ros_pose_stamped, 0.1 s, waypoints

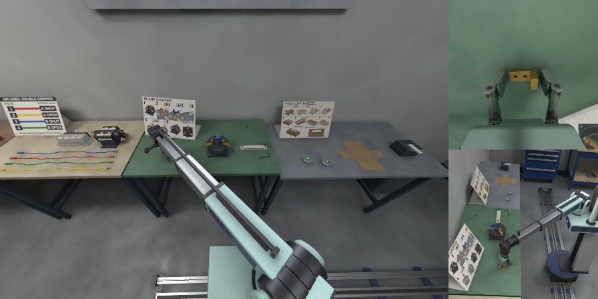R 726 567 17, 0 0 -100, 80 59 0, 63. Base. Head -1 47. Camera 35 169 821, 68 -1 -73, -2 -100 0
pose: {position: {x: 0.7263, y: 0.5669, z: 0.0170}, orientation: {x: 0.450, y: 0.893, z: 0.001, w: 0.001}}
gripper: {position: 0.0628}
base: {forward: 0.0000, left: 0.0000, turn_left: 0.000}
head: {pan: -0.016, tilt: 0.817}

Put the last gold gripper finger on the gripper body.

pose: {position: {x: 0.7264, y: 0.5669, z: 0.0174}, orientation: {x: 0.450, y: 0.893, z: 0.001, w: 0.001}}
gripper: {position: 0.0438}
head: {pan: -0.014, tilt: 0.816}
